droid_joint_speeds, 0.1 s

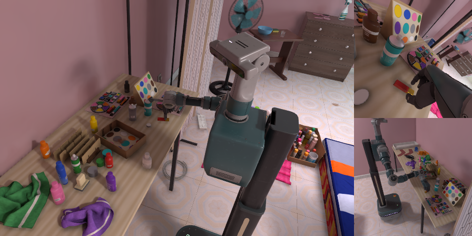R joints 3 57 -11 99 19 -86 86, 454 -485 39, 0 0 -100, 33 -95 0, 14, tips 15 26 124, 15 67 125, 6 44 75, -10 40 66, -22 39 59. Torso joints 700. Base. Camera 56 688 988, 21 -76 -61, -94 -33 9

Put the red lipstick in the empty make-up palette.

[0.01, -0.02, -0.01, -0.06, -0.01, 0.05, -0.02, 0.86, 0.000, 0.000, 0.000, 0.000, 0.000, 0.000, 0.000, 0.000, 0.000, 0.000, 0.000, 0.000, 0.000, 0.000, 0.000, 0.000, 0.000, 0.000, 0.00]
